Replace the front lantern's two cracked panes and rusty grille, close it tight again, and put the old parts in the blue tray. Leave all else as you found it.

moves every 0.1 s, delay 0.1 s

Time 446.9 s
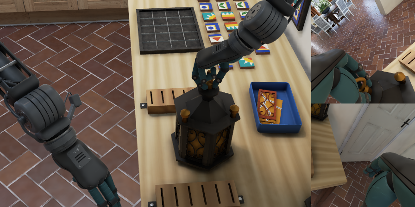C543 R470685379500600500578500437096t515488623i521606624m504606625r487607622e387603447 L535672454499600500600501493008t513468624i526446625m505444626r490457555e607564495

L501502499t500499500i498499501m499500500
Lt500502500i499496501m500498500e499506507
L501500499t500504500i500495500m500496500
L501496500t500510500i500487499m500486500r500501503e500503510
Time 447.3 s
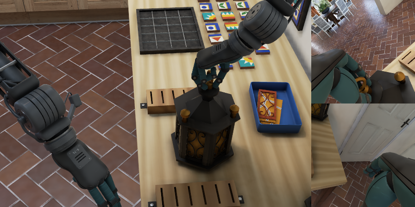C543 R470685379500600500578500437096t515488623i521606624m504606625r487607622e387603447 L535672454499600500600501493012t514470624i525442626m505443625r490457555e607566497

L500489500t501521500i499474498m500472499r500501505e501501513
L500478501t501520500i499473499m501473499r500501505e502496516
L500470499t501512500i498484500m501484500r500501505
L501469498500498500500m501496500r500501505
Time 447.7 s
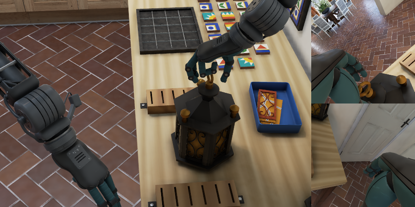C543 R470685379500600500578500437096t515488623i521606624m504606625r487607622e387603447 L536665454500600500600500493060t514490624i524416625m505415625r490458560e607566502

L502473496500496500500r500501504
L505479488500492500500i500501500r500501503
L508483478500487500500
L510486471500484500500
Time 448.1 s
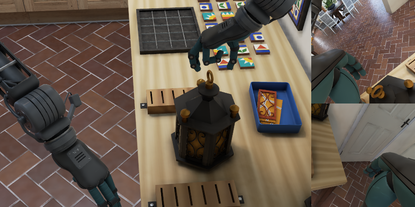C543 R470685379500600500578500437096t515488623i521606624m504606625r487607622e387603447 L537655450500600500600500502063t515492624i523414625m506414625r490460565e608560507

L511489469500483500500e502493496
L511490469500483500500e502493494
L511491472500485500500e501496495
L508494479499489500500e500498496
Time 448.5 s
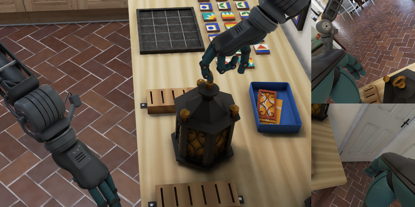C543 R470685379500600500578500437096t515488623i521606624m504606625r487607622e387603447 L543649436500600501596500529062t515492624i523414625m506414625r490460566e609557505

L505497486499493500500
L502498493500496500500
hold
L500500500
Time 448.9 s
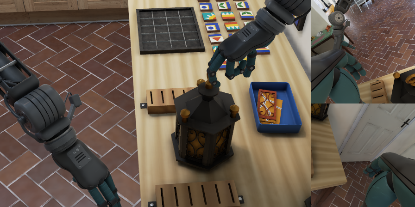C543 R470685379500600500578500437096t515488623i521606624m504606625r487607622e387603447 L544648432500600500593500536062t515492624i523414625m506414625r490460566e609557504

hold
hold
hold
hold
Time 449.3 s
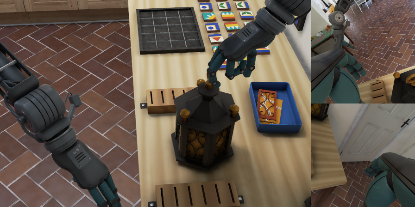C543 R470685379500600500578500437096t515488623i521606624m504606625r487607622e387603447 L544648432500600500593500536062t515492624i523414625m506414625r490460566e609557504

hold
hold
hold
hold
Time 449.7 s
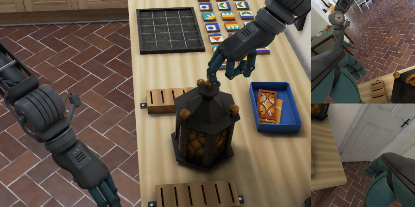C543 R470685379500600500578500437096t515488623i521606624m504606625r487607622e387603447 L544648432500600500593500536062t515492624i523414625m506414625r490460566e609557504

done
